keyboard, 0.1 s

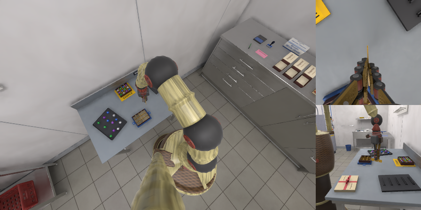R -115 916 410, 0 100 1, 99 0 15, 1. Base. Camera 999, 0 93 36, 100 0 0

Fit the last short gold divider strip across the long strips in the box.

> a2 r1 s26 q5 x1
